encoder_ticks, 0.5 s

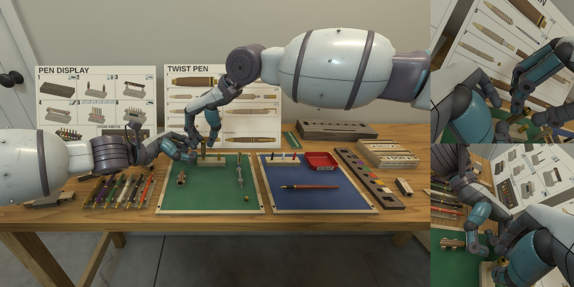R joints 137 33 -97 93 99 -52 -3, 802 37 95, 1 -1 -100, 46 89 -1, 21, tips 22 37 153, 34 79 155, 9 79 154. L joints 125 55 -104 109 37 -13 130, 808 62 45, 8 -91 -41, -99 -13 10, 13, tips 24 -34 134, 26 -81 136, 8 -54 93. Torso joints 275. Base. Head 0 32. Camera 268 0 419, 85 0 -53, 0 -100 0
3601,2418,948,3111,3179,1459,2017,21,22,37,153,34,79,155,9,79,154,3469,2679,863,3294,2471,1903,3526,13,24,-34,134,26,-81,136,8,-54,93,275,0,0,2048,2050,2416

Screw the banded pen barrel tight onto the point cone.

3501,2321,1088,2882,3431,1155,1342,22,22,38,153,34,79,155,9,79,154,3470,2679,862,3294,2471,1904,3526,13,24,-34,134,26,-81,136,8,-54,92,275,0,0,2048,2050,2417
